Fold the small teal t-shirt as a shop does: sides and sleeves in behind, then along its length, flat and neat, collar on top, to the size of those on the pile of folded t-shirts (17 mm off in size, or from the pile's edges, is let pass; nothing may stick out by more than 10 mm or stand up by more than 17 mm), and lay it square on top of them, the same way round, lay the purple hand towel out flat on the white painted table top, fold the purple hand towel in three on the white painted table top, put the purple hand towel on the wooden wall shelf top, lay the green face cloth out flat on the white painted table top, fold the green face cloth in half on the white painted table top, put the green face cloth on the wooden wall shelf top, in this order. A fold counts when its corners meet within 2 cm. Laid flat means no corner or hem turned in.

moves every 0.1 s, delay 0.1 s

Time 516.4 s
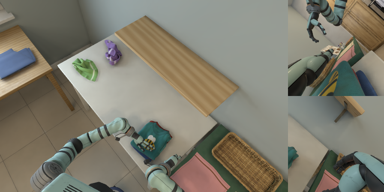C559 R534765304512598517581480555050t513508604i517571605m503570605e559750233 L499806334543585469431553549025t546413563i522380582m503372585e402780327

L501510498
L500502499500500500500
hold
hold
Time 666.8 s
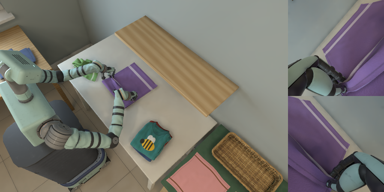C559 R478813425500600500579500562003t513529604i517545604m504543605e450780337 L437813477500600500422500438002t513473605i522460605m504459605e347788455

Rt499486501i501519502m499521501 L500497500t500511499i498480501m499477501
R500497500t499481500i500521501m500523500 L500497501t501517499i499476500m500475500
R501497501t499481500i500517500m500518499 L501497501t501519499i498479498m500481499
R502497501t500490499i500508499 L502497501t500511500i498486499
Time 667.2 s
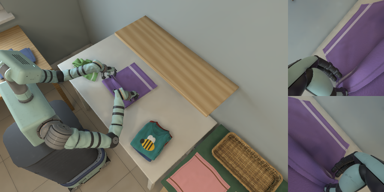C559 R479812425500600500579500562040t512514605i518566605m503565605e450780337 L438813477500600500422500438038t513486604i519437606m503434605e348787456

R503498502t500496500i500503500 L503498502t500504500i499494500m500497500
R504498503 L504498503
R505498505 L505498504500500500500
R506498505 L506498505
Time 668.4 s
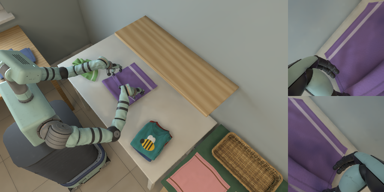C559 R488812433500600500579500562047t512510605i518569605m503569605e452775346 L447812485499600500422499438047t513490604i518431606m503431605e356780459

R507495505 L507495505
R505494504 L505495504
R502495502 L502495502
R500497500
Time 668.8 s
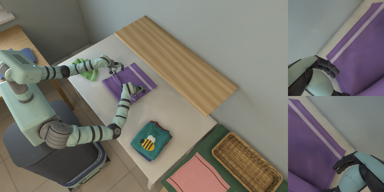C559 R491811435500600500579500562047t512510605i518569605m503569605e453773348 L450811487500600500422500438047t513490604i518431606m503431605e359778459

hold
hold
R499491499e504494501 L499492500e502495504
R498484498 L498485499
R491482493 L491482492
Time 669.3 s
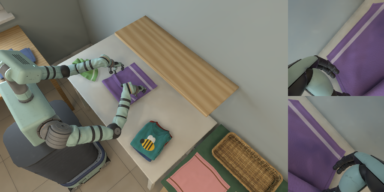C559 R491808435500600500579500562047t512510605i518569605m503569605e454771348 L450809487499600500422500438047t513490604i518431606m503431605e359777460

R483485486 L483484486
R479491483 L478491482
R479497483 L477498481
R483502486 L481502484
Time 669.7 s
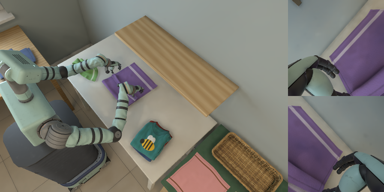C559 R484804429500600500579500562047t512510605i518569605m503569605e453775341 L443804481500600500422500438047t513490604i518431606m503431605e352783458

R488505490 L487504489
R494503495 L493503494
hold
R499499499
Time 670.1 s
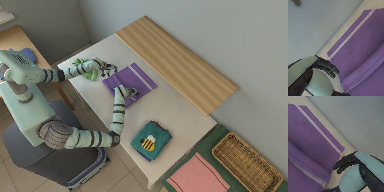C559 R480805426500600500579500562047t512510605i518569605m503569605e452777338 L438806477500600500422500438047t513490604i518431606m503431605e349786456

hold
hold
R495499502501500499500t500504500i500497500m500497500 L500499495500500499500t500496500i500503500m500503500
R491501505501499498500t500509500i500492500m500492500 L501501490501500498500t500490500i500508500m500509500
R488504508502499498500t500512500i500488500m500488500 L502504485502500498500t500488500i500512500m500512500
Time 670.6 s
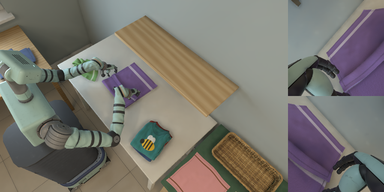C559 R478806426501600501578499562044t512511605i518568605m503568605e451778339 L438806476501600500422501438044t513489604i518433606m503433605e349787455

R486506509502500497500t500504500i500498500m500499500 L502506483502499497500t500495499i500503499m500502499
R487509508502500497500t501509498i500495499m500498499 L502509484502499497500t499500500i500503500m500502500
R489511506t500502500i500497500m500497500 L501511486t500498500i500503500m500503500
R492511504501500499500t500503499i500495499m500497500 L501510490501500499500t500496499i500506499m500504499
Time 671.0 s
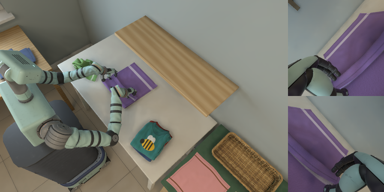C559 R473810430504600504578494562027t513521604i518560605m503561605e448781340 L440810469504600503422505437030t513482604i518440605m503439605e348789451

R496509502501500499500t501507499i500493499m500496500 L500509494t500499500i500503500m500502500
Rt500500501i500499500m500498500 L499505497500500499500t500499500i500502500m500501500
R498500500t500503500i500498500 Lt500494499i500505499m500502500
Rt499497501i500503501 Lt500501500i500501500m501500500
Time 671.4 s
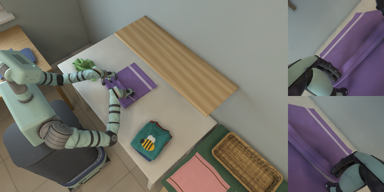C559 R472813431505600504578493562019t513525604i518555605m503557605e447782340 L440814467505600504422507437023t513479604i518444605m503443605e347790450

Rt500498500 Lt500495499i500504499m500502499
Lt500502501i500497501m500500501
hold
Lm500499501
Li500498500
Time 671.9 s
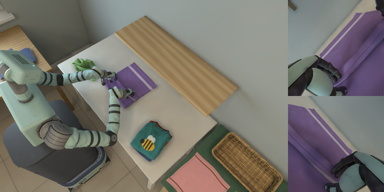C559 R472813431505600504578493562022t513522604i518557605m503557605e447782340 L440813467505600504422507437022t513478604i518444606m503444606e347790451

hold
R500499499 L500499499
R500500499
R499500499 L499500500
R499500500
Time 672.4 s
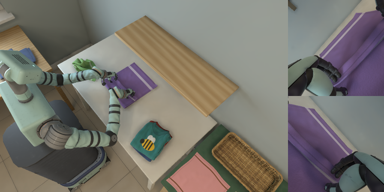C559 R472814431505600504578493562022t513522604i518557605m503557605e447782340 L440814467505600504422507437023t513478605i518444605m503443606e347790451

R499501500
Lm500500499
R499501499 L500500499
hold
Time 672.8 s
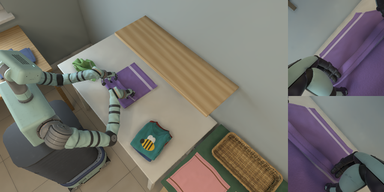C559 R472815431505600504578493562022t513522604i518557605m503557605e447782340 L440814467505600504422507437023t513478605i518444605m504443605e347790450

hold
R500499500 L499499500
hold
Rm501499501
Rt500496501i500503500m501503501 Lt500503500i500496500m500497501
R500500500t500489500i500510499m501510500 L500499500t500508500i499489500m500490501
R501500501t500482500i500517499m500518500 L501500501t500514500i499482499m500483500
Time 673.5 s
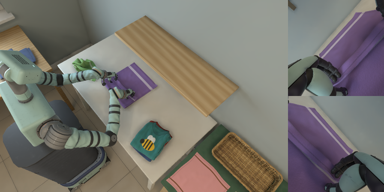C559 R472815431505600504578493562027t513520605i518559605m504559605e447782340 L440814467505600504422507437028t513481605i518440605m503441605e347790451

Rt500475498i500524498m500524499 L502500501t500520500i499476499m500476499
R501500501t500476497i500522498m500523498 L501500501t500521499i500478498m500477498
R502500502t500481497i500513499m500517498 L501500501t500518498i500483497m500482497
Ri500499501m499503500 L501499501t500513498i500494499m500490498
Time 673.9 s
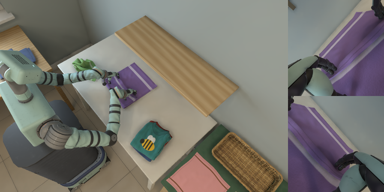C559 R473815432505600504578493562077t513495603i518584603m504585604e447781341 L441815468505600504422507437075t512501604i517414604m503415604e348790451

R501498501t500495499i500493502m499494501 L501499501t500503499i501505501m500499500
R501498501t500499500m500491501 L501499501t500488501i500513503m500508502
R501499501t500503501i500496501 L501499501t501479502i500516503m500512503
R501500501t500506501 L501500501t501478501i500514501m500511501
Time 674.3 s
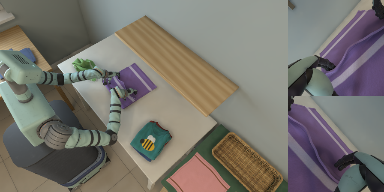C559 R474815433505600504578493562074t513491602i518577605m504578605e447781342 L442815468505600504422506437065t512498604i517424606m503418605e349789451

R501500501t500508501 L501500501t501483500i500510500m500507500
R502501501t500508501m500499501 L502501502t500491499i500505499m500504500
R502501501t500507501 Li500503499m500505500
R502500501t500507501 L501500501i500503499m500507500
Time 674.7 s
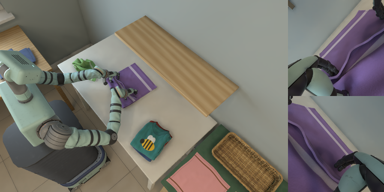C559 R474815433505600504578494562066t513498604i518577606m504577605e448781343 L443815469505600504422506437042t513484604i517433605m504426605e349789451

Rt500506500 L501500501
R500501500t500505500 Lt500499500m500504500
Rt499505500 L500501500
Lm500502500
Lt500499500
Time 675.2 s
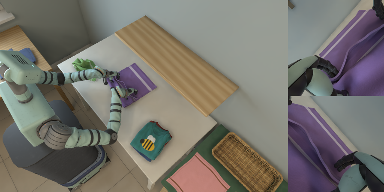C559 R475815434505600504578494562061t513503604i518577606m504577606e448780343 L443815469505600504422506437038t513484604i517435605m504433605e350788452

Lt500501500
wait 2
R500498499t500506501i500496500m500495500 L499498500
R500496499t500505501 L499496500t500502500i500499500
R500494500i500496500m500495500 L499494499t500504500i500498500m500499500
R499493499i500500499m500500499 L499493499t500504500i500497500
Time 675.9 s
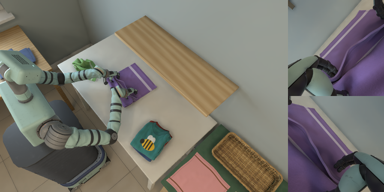C559 R475815434505600504578494562054t513507605i518573606m504573606e448780343 L443815469505600504422506437039t513485604i517435605m504433605e350789452

R499495499t500507500i500497500m500499500
Rt500501500i500499500 L499497499
Rt500506499i500494500m500496499
Rt500497500i500499500m500499500
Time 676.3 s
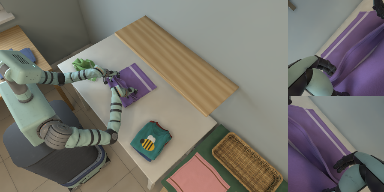C559 R475813434505600504578493562048t513510605i518571605m504571605e448780343 L443813469505600504422507437044t513488604i517433605m504432605e350788451

hold
hold
hold
hold
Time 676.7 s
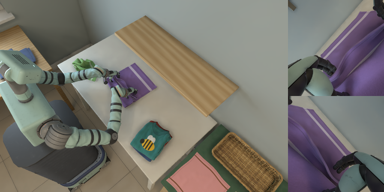C559 R475813434505600504578493562050t513508605i518570605m504571605e448780343 L443813469505600504422507437044t513488604i517433605m504432605e350788451

R500497500498500502500t500505500i500494500m500494500 L499497501498500503500t500495500i500505500m500505500
R500495500496500504500t500511500i500489500m500489500 L500495501496501506500m500510500
R501493500495500507500t500511500i500488500m500488500 L501494502494501508500t500495500m500505500e515487508
R502492500493500509500t500506500i500495500m500495500 L501493503492500510500t500496500i500504500m500505500e518482512
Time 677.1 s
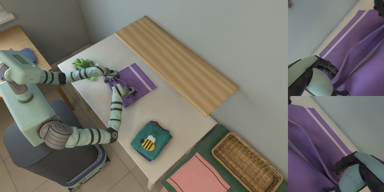C559 R475812434499600499578501563033t513516605i518561605m504561606e449779345 L443812470498600498422497438034t513484604i517437605m504439605e354786453

R503493499493500508500t500504500i500497500m500496500 L501492504492500510500t500496500m500503500e518483509
R503493498495500507500t500502499i500498499 L500492505493500509500i500504500
R504492496497500504500t501508498i500494499m500496499 L498492507495500506500t500497500
R505492493498500502500t500502500i500499500m500499500 L496492509497500504500i500501500
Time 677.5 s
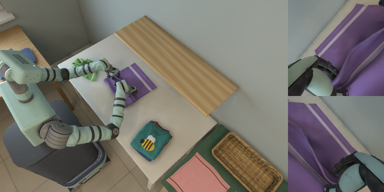C559 R477810433489599491577514562024t513521604i518557605m504557605e450775349 L443810472485598488423480439027t513481604i517441605m504442605e360780456

R507493492t500506499i500497500m500498499 L495494511498500503500t500491498i500504499m500503499
R508495491499500501500t499498501i500502501m500501500 L495495512498500503500t500499500i500500501m500500501
R507496492 L495496511t500498500i500500501m500501500
R505497494 L496497508499500501500t500494499i500504500m500503500
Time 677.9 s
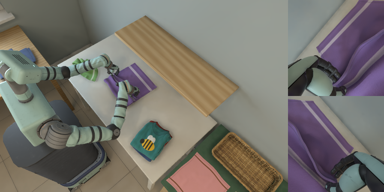C559 R480808429487599490577517562022t513523604i518556605m504557605e452774347 L441808477480597485424475440022t513477604i517442605m504443605e361778458

R502498496i500501500 L497497504t500502501i500501500m500499500
Rt500499500
R499498499
Lm500499500
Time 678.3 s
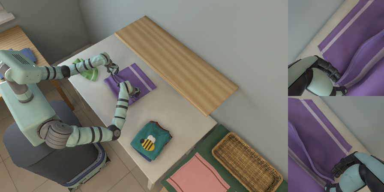C559 R481808428487599490577517562024t512521605i518557605m504557605e452774347 L441808478480597484424474440023t513478605i517443605m504442605e361777458

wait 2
R500500500 L500499500
R500501500501500499500 L500501500
R501503500502500497500 L500502501501500499500
R502505500503500496500 L500503501502500498500
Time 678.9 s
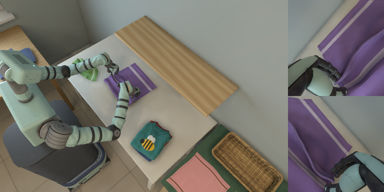C559 R481809429488599491577515562024t512521605i518557605m504557605e452775346 L441809478480597484424475440024t513479605i517443605m504442605e360777458

R502505500503500496500 L501503501502500498500
R502504501503500496500 L501503501
R502504501503500497500 L500502501501500499500
R502503500502500498500 L500501500
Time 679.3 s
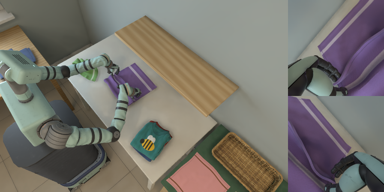C559 R483811429494600495578508562024t512521605i518557605m504557605e451776344 L442810479482597487424478439024t513479605i517443605m504442605e360778459

L500500499500500499500
hold
hold
hold
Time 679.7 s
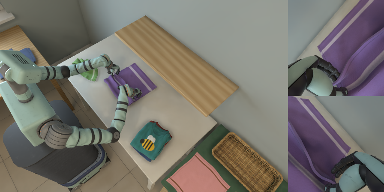C559 R484812429495600496578506562024t512521605i518557605m504557605e451776344 L442811479483598487423479439024t513479605i517443605m504442605e360778458

hold
R500500501501500498500t500506500i500495500m500496500 L499499500501499499500t500494500i500505500m500505500
R501502502502501497500 L499500501502499498500
R502502501502501498500i500494500m500496500 L499501501502500497500t500494500i500505500m500505500
R502501501502500498500t500505500i500494500m500496500 L500501501t500494500i500505500m500505500
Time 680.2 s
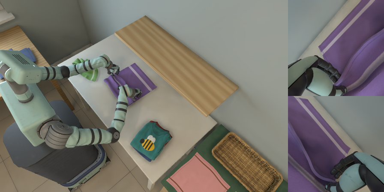C559 R484813430498600498578503562015t512526605i518553606m504554605e451777344 L442812480486598489423482438014t513473605i517448605m504447605e358779459

R501500501502500498500t500505500i500494500m500496500 L500500501501500498500t500495500i500505500m500505500
R500499501502500498500t500505500i500494500m499495500 L500499500502500498500t500495500i500505500m500505500
R500498500t500505500i500494500m499495500 Lt500494500i500506500m500505500
Rt500505500i500494499m500495500 L499499499t500494500i500506500m500505500
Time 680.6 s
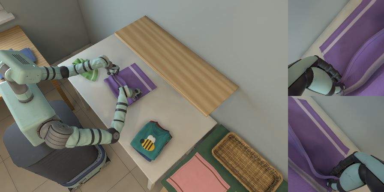C559 R485814431500600501578499562004t513531605i518546606m503549605e451777343 L443812480488599491423485438003t513468605i517453606m504452606e358779459

Rt500506499i500493498m500495500 Lt500494500i500506500m500505500
Rt500508499i500493498m500495500 Lt500492499i500508498m500506500
Rt500503499i500497499m500494499 Lm500506499
Rm500493499 Lt500493498i500505498m500503499
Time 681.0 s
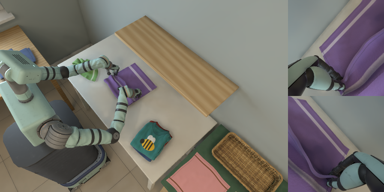C559 R485814431500600501578499562002t513531606i519545606m503545606e451777343 L443812480488599491423485438000t513468606i518456606m503457607e358779459

Rt500505499m500495499 Lt501484496i499509497m500503498
Rt501513497i499493498m501497498 Lt501478493i499513495m500505497
Rt501519494i498489496m501496497 Lt502474490i498515494m501507496
Rt502523491i498485494m501494496
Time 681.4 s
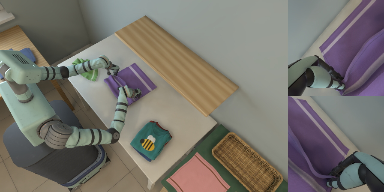C559 R485814431500600501578499562000t513531606i518545606m503544606e451777343 L443812480488599491423485438000t514466606i521457606m503458606e358779459

Rt502523491
hold
Lt501476491
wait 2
R498495499 L498495499501500499500
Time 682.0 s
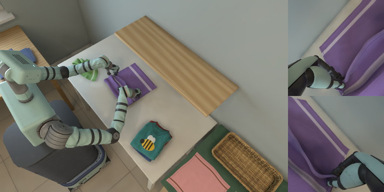C559 R485814431500600501578499562000t512532606i517545606m503544606e451777343 L443812480488599491423485438000t514466606i520457606m504458606e358779459

R497491498 L497491498501500498500
R495487496499499500500 L495488497502500497500
R494484494 L493486496503500496500
R492484493 L492486495503500496500
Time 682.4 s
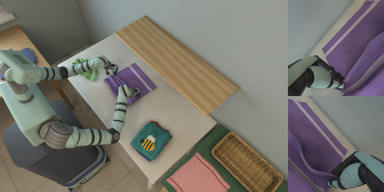C559 R484809429500600500578500563000t512532606i517545606m503544606e451777342 L441808479492600494422490438000t514466606i520457606m504458606e355781459

R490486493 L491488494502500497500
R491490493 L492490494501500498500
R494493494 L493493495501500499500
R496495497
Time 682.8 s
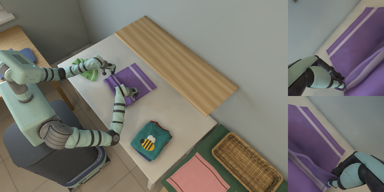C559 R480805427501600500578500563000t512532606i517545606m503544606e451778340 L438804477496600497422495437000t514466606i520457606m504458606e351784458

hold
hold
hold
hold
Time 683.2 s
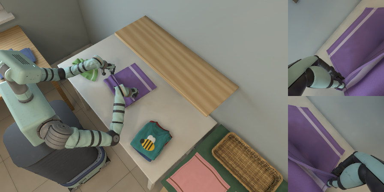C559 R480805427500600500578500563000t512532606i517545606m503544606e451778340 L438804477496600497422495438000t514466606i520457606m504458606e351784458

hold
R498490498 L497490498501500499500
R496480497500500501500e506494500 L495480497501499498500
R494471494500499501500e507492500 L491472495502499497500
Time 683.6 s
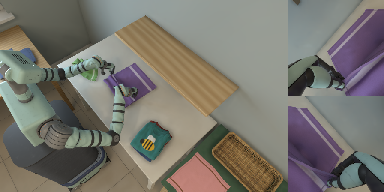C559 R479801426500600500578500563000t512532606i517545606m503544606e452777340 L437800477497600497422496437000t514466606i520457606m504458606e351784458

R491464492501499500500e506493500 L488465492503499496500
R488462490502499500500 L486463490501499496500e501499499
R486464489503500500500 L485465489500500497500
R488471490 L487472491500500497500
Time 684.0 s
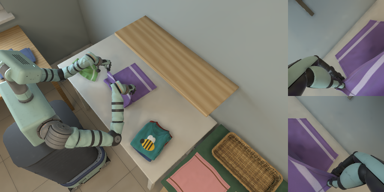C559 R475785422500600503577498564000t512532606i517545606m503544606e454775338 L432785473504600500423502436000t514466606i520457606m504458606e351784457

R490480492501500500500 L490480493
R494489496501500500500 L494489496
R498496498 L497495498500500500500
hold
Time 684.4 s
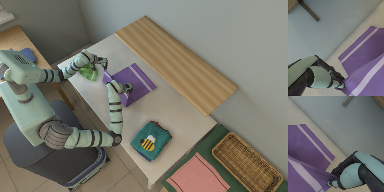C559 R472780420500600505577497563000t512532606i517545606m503544606e455774338 L429780471505600500423504436000t514466606i520457606m504458606e352785455

hold
hold
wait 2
B499500500
B491500500
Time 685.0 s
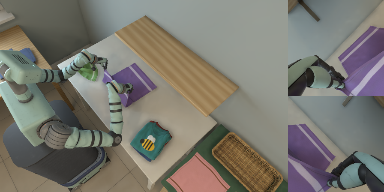C559 R472781420500600505577497563000t512532606i517545606m503544606e455774338 L429780471505600500423504436000t514466606i520457606m504458606e352785455

B477499500
L496496497 B462499500
B452499501
B447498501
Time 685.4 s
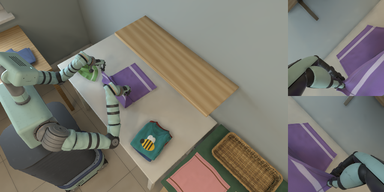C559 R464781412500600505577497564000t512532606i517545606m503544606e443774328 L421781463505600499423503436000t514466606i520457606m504458606e341785445

B447498500
B454499500
B466499501
B480499501
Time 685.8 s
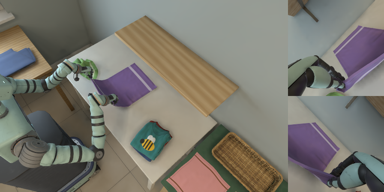C559 R446780397500600505577496564000t512532606i517545606m503544606e429774315 L403780448505600500423504436000t514466606i520457606m504458606e326785432

hold
hold
hold
hold
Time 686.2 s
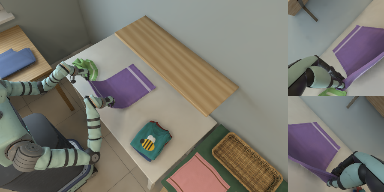C559 R445781396500600504577497564000t512532606i517545606m503544606e427774314 L402781447505600499423503436000t514466606i520457606m504458606e325785431

hold
hold
hold
hold
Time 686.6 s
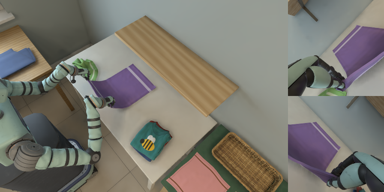C559 R444780396500600505577497564000t512532606i517545606m503544606e427774314 L401780447505600500423504436000t514466606i520457606m504458606e324785431

hold
hold
hold
R498497498 L498497498
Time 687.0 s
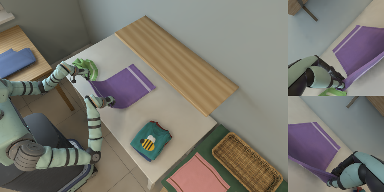C559 R445781396500600505577497564000t512532606i517545606m503544606e427774314 L401780447505600500423504436000t514466606i520457606m504458606e324785431

R498496498 L498496498
R497493498501500500500 L497493498500500499500
R496491497 L495490497500500498500
R494488495502500500500 L494488496
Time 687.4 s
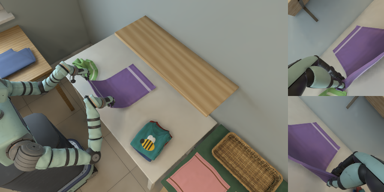C559 R444779395500600506577496564000t512532606i517545606m503544606e428774314 L401779446506600500423504436000t514466606i520457606m504458606e325785430

R492486495 L493485495500500498500
R492483494502500499500 L492481494500500497500e502496504
R491480493503499499500 L491480493500501497500e500494509
R489478492504499500500 L490477493499501497500e504495504
